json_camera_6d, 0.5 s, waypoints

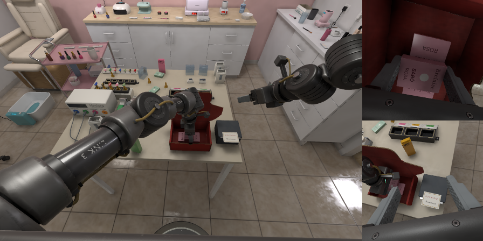R 255 -87 573, -24 -1 97, 93 -28 23, 76. L 53 73 834, 10 63 77, -4 78 -63, 67. Base. Camera 742, 0 -63 -78
{"right": {"position": [0.255, -0.087, 0.573], "rotation": [-0.269, -0.960, -0.080, 0.933, -0.280, 0.225], "gripper": 0.076}, "left": {"position": [0.053, 0.073, 0.834], "rotation": [0.994, -0.038, -0.103, -0.036, 0.776, -0.630], "gripper": 0.067}, "base": [0.000, 0.000, 0.000]}

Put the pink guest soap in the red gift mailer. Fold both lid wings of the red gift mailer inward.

{"right": {"position": [0.256, -0.087, 0.574], "rotation": [-0.269, -0.960, -0.080, 0.933, -0.280, 0.226], "gripper": 0.036}, "left": {"position": [0.052, 0.073, 0.832], "rotation": [0.994, -0.035, -0.105, -0.039, 0.776, -0.630], "gripper": 0.086}, "base": [0.000, 0.000, 0.000]}
